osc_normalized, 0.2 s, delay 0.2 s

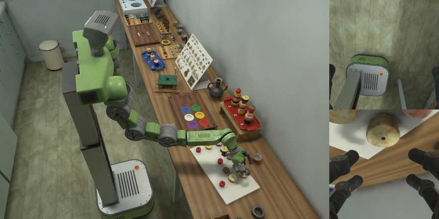R 693 -476 936, 44 -37 -82, 63 77 0, 59, tips 18 -38 146, 18 37 147, -18 37 146, -18 -37 146. L 95 750 1008, 0 0 -100, 100 10 0, 126, tips 18 74 147, 18 -74 147, -18 -74 147, -18 74 147. Base. Camera 47 -1050 2141, 20 68 -71, 96 -29 0

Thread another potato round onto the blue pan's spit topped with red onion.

[0.014, -0.015, -0.119, 0.000, 0.000, 0.000, 0.20, 0.000, 0.037, 0.000, 0.000, -0.034, 0.000, 0.000, -0.036, 0.000, 0.000, 0.036, 0.000, 0.000, 0.000, 0.000, 0.000, 0.000, 0.000, -1.00, 0.000, 0.000, 0.000, 0.000, 0.000, 0.000, 0.000, 0.000, 0.000, 0.000, 0.000, 0.000, 0.000, 0.000, 0.000]
